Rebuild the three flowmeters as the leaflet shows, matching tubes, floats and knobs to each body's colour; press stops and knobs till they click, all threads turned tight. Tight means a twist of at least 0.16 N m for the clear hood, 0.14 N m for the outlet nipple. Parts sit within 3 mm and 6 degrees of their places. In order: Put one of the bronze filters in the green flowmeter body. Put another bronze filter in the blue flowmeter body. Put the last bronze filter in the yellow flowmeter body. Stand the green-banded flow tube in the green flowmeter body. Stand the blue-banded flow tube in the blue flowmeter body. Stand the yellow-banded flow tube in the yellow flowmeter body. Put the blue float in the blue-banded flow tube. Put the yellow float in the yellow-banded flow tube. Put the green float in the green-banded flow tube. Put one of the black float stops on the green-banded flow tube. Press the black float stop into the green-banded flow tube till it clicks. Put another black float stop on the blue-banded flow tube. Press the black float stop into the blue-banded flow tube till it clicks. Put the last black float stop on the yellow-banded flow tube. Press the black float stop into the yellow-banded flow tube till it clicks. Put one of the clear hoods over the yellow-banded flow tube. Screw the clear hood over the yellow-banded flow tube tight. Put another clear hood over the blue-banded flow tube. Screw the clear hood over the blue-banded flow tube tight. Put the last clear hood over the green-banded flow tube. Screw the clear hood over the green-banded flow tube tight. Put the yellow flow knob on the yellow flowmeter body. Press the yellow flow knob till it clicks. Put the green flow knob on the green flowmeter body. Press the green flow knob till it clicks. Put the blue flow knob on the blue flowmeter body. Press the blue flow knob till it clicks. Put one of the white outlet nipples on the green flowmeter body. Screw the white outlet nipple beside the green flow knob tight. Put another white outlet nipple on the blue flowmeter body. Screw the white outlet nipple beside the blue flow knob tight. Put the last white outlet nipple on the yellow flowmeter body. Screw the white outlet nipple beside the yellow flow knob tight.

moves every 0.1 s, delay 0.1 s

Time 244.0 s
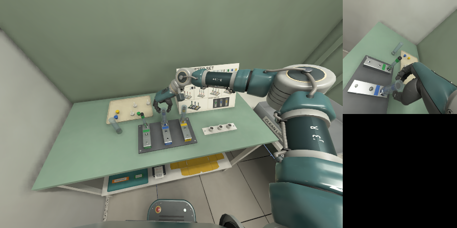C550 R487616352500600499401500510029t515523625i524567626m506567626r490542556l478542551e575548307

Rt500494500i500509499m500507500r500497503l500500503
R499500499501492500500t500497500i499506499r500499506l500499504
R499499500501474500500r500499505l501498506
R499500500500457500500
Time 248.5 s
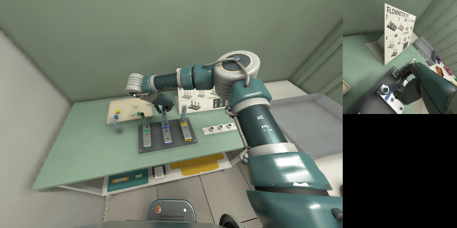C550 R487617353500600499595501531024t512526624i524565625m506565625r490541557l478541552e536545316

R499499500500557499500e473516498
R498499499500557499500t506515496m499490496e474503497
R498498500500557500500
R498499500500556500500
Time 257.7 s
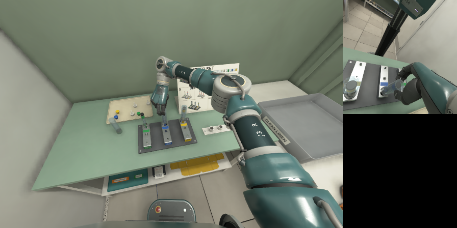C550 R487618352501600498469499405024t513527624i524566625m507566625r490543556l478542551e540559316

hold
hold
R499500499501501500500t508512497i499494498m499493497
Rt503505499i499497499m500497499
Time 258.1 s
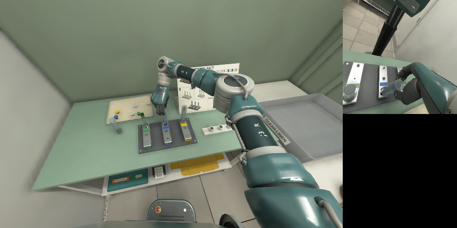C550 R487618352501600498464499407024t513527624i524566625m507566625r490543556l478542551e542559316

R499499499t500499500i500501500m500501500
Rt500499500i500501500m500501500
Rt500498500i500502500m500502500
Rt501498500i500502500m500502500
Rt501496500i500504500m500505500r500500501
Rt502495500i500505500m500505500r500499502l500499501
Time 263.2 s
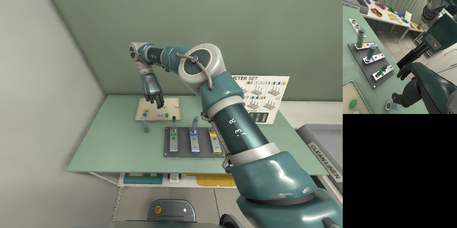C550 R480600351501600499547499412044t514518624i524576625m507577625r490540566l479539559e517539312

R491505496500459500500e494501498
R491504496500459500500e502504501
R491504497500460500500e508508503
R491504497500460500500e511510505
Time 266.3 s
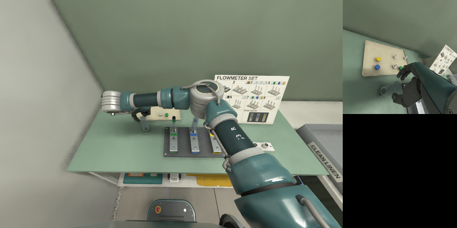C550 R458625347501600500559500581044t515518624i524576625m507577625r490540566l479539559e524563315

R499505499m500495500e501511498
R500502499t500504500i500495500m500495500e500507499
Ri500495500m500495500
Rt500503500m500495500
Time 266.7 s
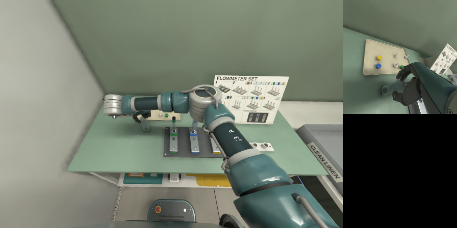C550 R458628347501600500559500581032t515523624i524570625m507570625r490540566l479539559e524567314

Rt500503500i500495500m500495500
Ri500496500m500495500
Rt500498500i500495500m500500499
Ri500495500
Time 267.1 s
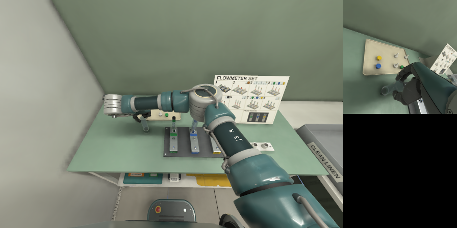C550 R458627347501600500559500581027t515524624i524565625m507566626r490540566l479539559e524567314

Rt500503500i499500500m500497499
Rt501510498i499499499m499494499r500500498l500501499
Rr500500497l501500497
Rt500510498i500497499l501501497
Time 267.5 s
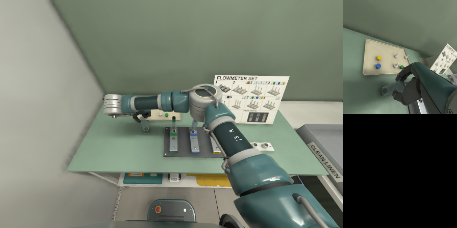C550 R458627347501600500559500581026t515524624i523564625m506565625r490540565l478539558e524567314

Rt500510498i500495499m500494498r500500497
Rt500511498r500500497l501501498
Rm500493498l500500498
Rr500500497l500500498
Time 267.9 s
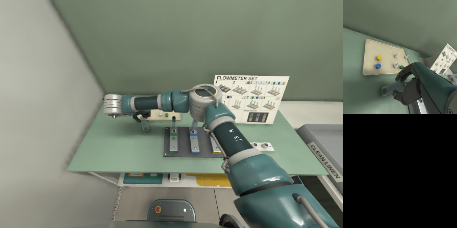C550 R458627347501600500559500581025t516525624i524563625m506565625r490540561l479540555e524567314

R500499499t500512497l500500498
R500494499i499495498m500493497r500501497l500501498
R500487499500499500500t500513497l500501498
R503476498500495500500m500492497r500501498
R508467497500491500500r500501499l500501499
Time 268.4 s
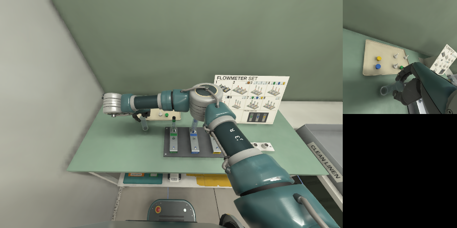C550 R458625347501600500559500581024t515525624i524563625m506565625r490541558l479541552e524565315

R516460497500487500500t500514497
R522459496500483500500r499501499
R526461495500481500500t500515497i499494499r499501499e545478501
R528466495500481500500m499491497r500501499e547482498
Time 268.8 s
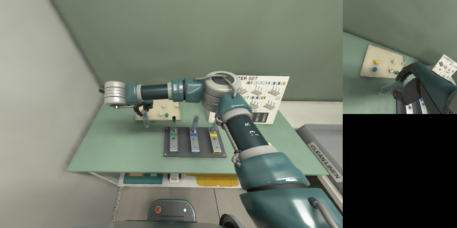C550 R463610346501600500544500590024t515525624i524563625m507565625r490541557l478541551e535556316

R529469495499481500500t500515496r500501499e548484495
R529470495499481500500i499494498e547484492
R529472494500481500500e546489490
R530473494500482500500e547491487
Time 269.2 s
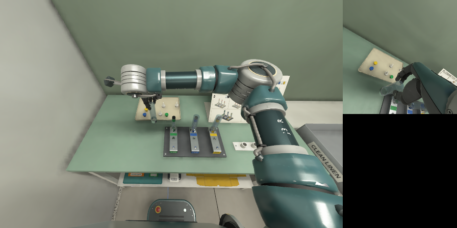C550 R475596345500600500518500598024t515525624i524563625m506565626r490543556l478542551e554548314

R532472494500482500500
R533472494499482500500
R532475494499484500500
R530480495500487500500
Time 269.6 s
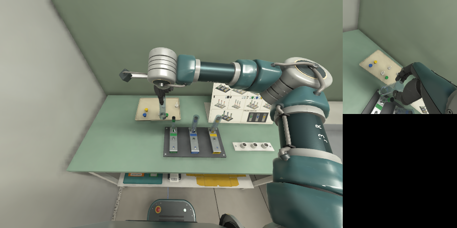C550 R488586343500600500491500600024t515525624i524563625m506565626r490543556l478542551e573545308

R523490496500490500500
R515501496500494500500
R507507498
R501508499
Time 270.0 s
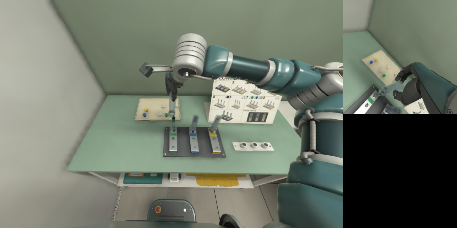C550 R499581341500600500477500597024t515525624i524563625m506565626r490543556l478542551e585545301

R499504499
hold
R499499498500500500500
hold
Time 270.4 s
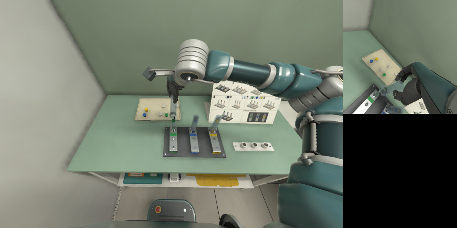C550 R499583341500600500476500597024t515525624i524563625m506565626r490543556l478542551e586546300

hold
Rm500490496
hold
R499500499
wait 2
R499501499501499498500
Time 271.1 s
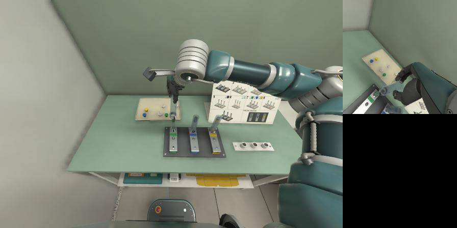C550 R499583341500600500476500597024t515525624i524563625m506565625r490543556l478542551e586546300

R498502499501500497500
R498503499502500497500
R498503499
R499505499501500498500
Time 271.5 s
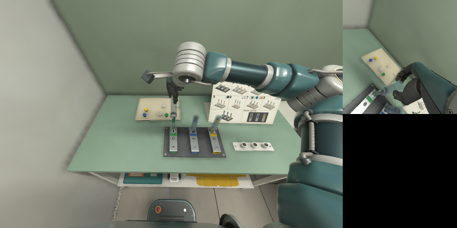C550 R500584341503600502476499597024t515525624i524563625m506565625r490543556l478542551e585546301

R499508499500500499500
R498513498
R498518498
R499524499
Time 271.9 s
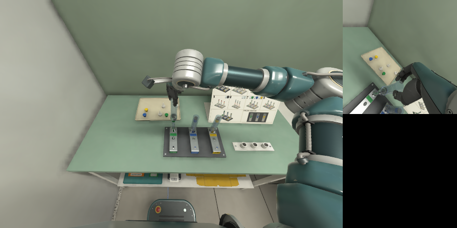C550 R499589341504600502476499597024t515525624i524563625m506565625r490543556l478542551e585547301

R499528499
R499529499
R499527499
R499523499
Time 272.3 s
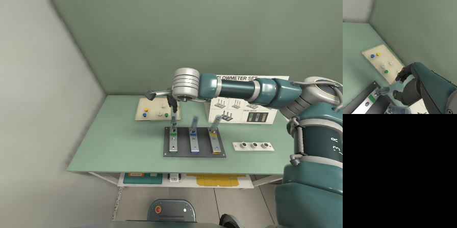C550 R499600341504600502476500597024t515525624i524563625m506565625r490543556l478542551e585553302

R499519499
R499512499
R499507499
R499503499
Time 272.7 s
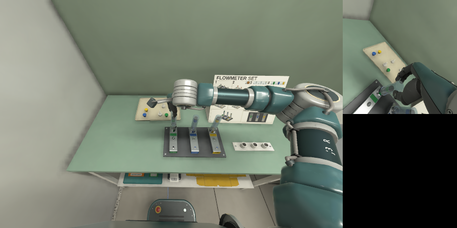C550 R499607341504600502476499597024t515525624i524563625m506565625r490543556l478542551e585557302

hold
hold
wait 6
R498499499t501515496i499495499m499489495
hold
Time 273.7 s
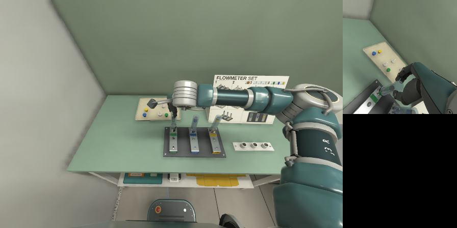C550 R500608341504600502476499597024t515525624i524563625m506565625r490543556l478542551e586558302

hold
hold
R499500499
R499502498
R498503498
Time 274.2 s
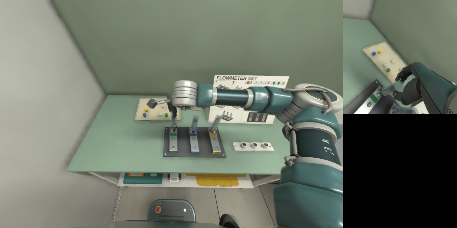C550 R499608341504600502476499597024t515525624i524563625m506564625r490543556l478542551e585558302

R498502498
R498502499
R499503499
R499504499
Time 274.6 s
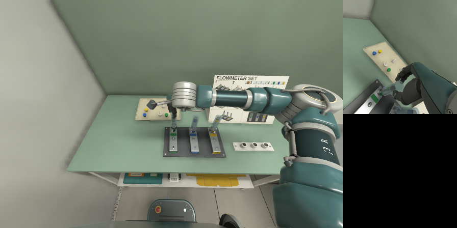C550 R499609341504600502476499597024t515524624i524563625m506564625r490543556l478542551e585559302

R499505499
R499505499
R499505499
R499499499
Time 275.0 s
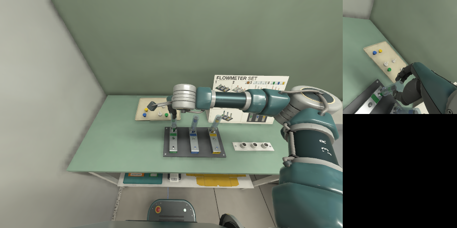C550 R499611341504600502476499597024t515524624i524563625m506564625r490543556l478542551e585560302

hold
Rt499515497m500491496
hold
R499500498
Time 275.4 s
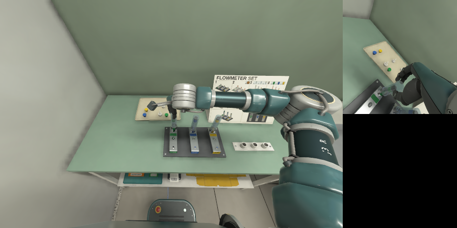C550 R499610341504600502476499597024t515524624i524563625m506564625r490543556l478542551e585559302

hold
hold
R499499499
R499497499500500502500
R500496498500500503500
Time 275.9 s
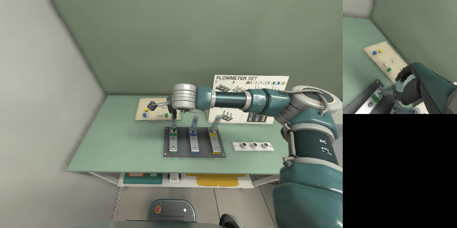C550 R499610341504600502476500597024t514524624i523562625m506564625r490543556l478542551e585559302

R500496497500500503500
hold
R499501498
R499504499t501516496
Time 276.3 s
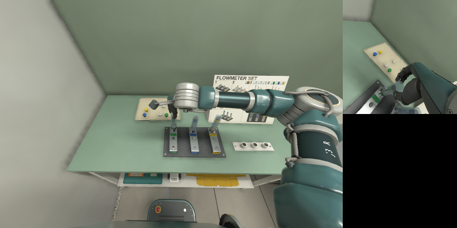C550 R499609341501600501476499597024t514524624i523562625m506564625r490543556l478542551e587559301

R499505499
R499505499
R499505499
R499499499
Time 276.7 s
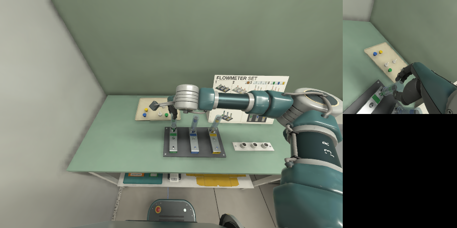C550 R499611341500600502476498597024t514524624i523562625m506564624r490543556l478542551e587560300

hold
hold
hold
R499500498
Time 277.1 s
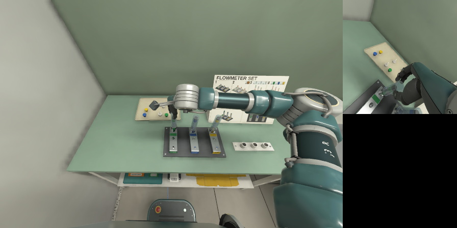C550 R499610341501600501476499597024t515524624i523563625m506564624r490543556l478542551e587560300

hold
hold
R499499499499500501500
R499497499498500502500
R499496499498500502500
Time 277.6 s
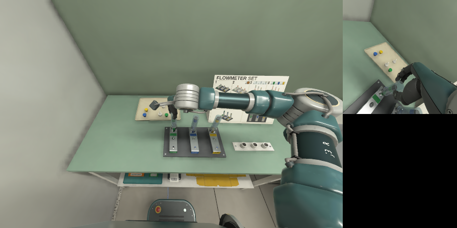C550 R499610341500600500476499597024t515524624i524563625m506564624r490543556l478542551e587560300

R499496499499500502500
R499499499499500501500
R499502499
R499504499
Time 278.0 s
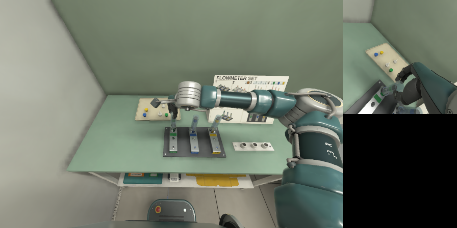C550 R499610341498600498476501597024t515524624i523563625m506564624r490543556l478542551e588560300

R499505499
R499505499
R499505499
R499504499
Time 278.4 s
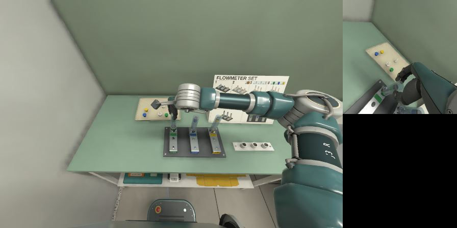C550 R499612341498600498476501597024t515524624i523563625m506564624r490543556l478542551e588561300

R499504499
R499505499
R499505499
R498505498
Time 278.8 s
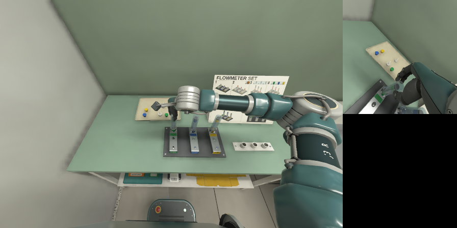C550 R499614341498600498476501597024t515524624i523563625m506564624r490543556l478542551e588562300

R498505498
hold
R499501499
hold
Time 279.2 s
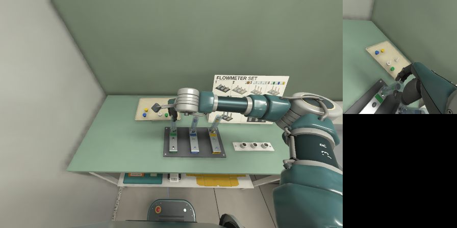C550 R499615341498600499476501597024t514525624i524563625m506566625r490543556l478542551e588563299

hold
R500500497501505499500
R501500496501512498500
R501501496500529497500
R500501497500545498500t501513497i499493498m500488496
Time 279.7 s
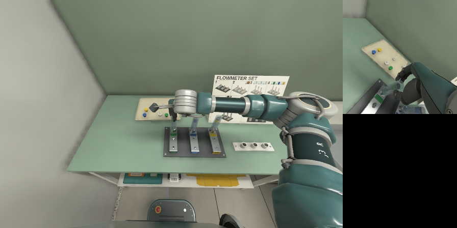C550 R500615340499600500487500599024t514526624i524564626m506566625r490543556l478542551e587563300

R500501497500554499500e454500525
R500501496499556499500e452482524
R500500496499556499500e451467522
R499500496499556498500
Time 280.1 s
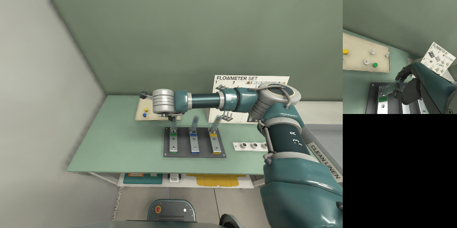C550 R500616340499600500558501581024t515527624i524564626m507567625r490543556l478542551e570562309

R499501495499555499500
R499501495499555499500
R499500495499556499500
R499500496499556499500e461442500
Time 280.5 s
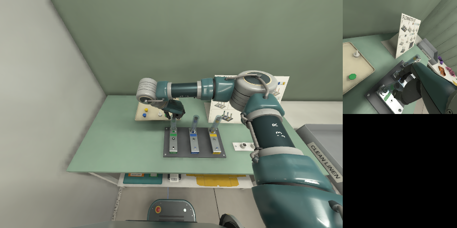C550 R500616340500600500599500517024t517526624i524564626m507566625r490543556l478542551e554556314

R498500496499556500500e470456499
R498499497500556500500t496514496m499490496
R498500497499555501500
R498500497499555500500
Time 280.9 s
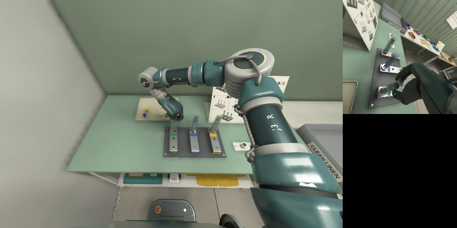C550 R501616340500600500582500442024t517525624i524564626m507565625r490543556l478542551e544542315

R497499497500556500500
R496499497500556500500
R497499497500555501500
R497499498500555501500
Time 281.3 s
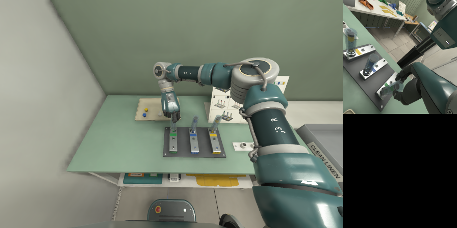C550 R500616340501600500517500401024t515525624i524563625m506565625r490543556l478542551e550548315

R497499498500555501500
R497499498500556501500
R497499498500555501500
R498499499500555500500
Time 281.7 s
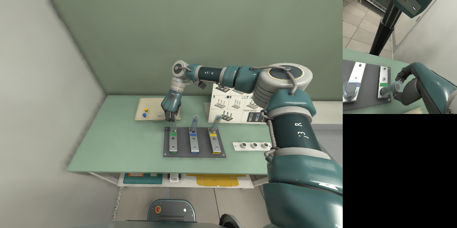C550 R500616340500600500442500419024t514524624i524562625m506564625r490543556l478542551e566549311

R498499499500555500500
R498499499500555500500t501512498i499497499m500493498
R499499499501553501500t501504499i500499499m500497499
R499500499501549501500t501499500i500501500m500501500
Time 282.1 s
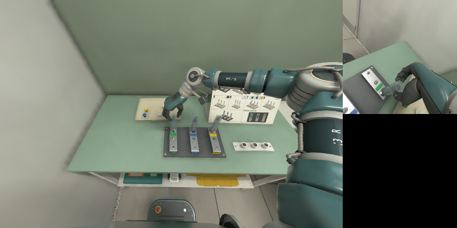C550 R500616340501600499402501482025t513524624i524562625m507565625r490543556l478542551e583544302

R500499499500535501500t501499500i500501500e502467489
R500499499t501498500i500502500m500501499
Rt501497500i500503500m500501499
Rt500494500i500507500m500505499r500499501l500499501
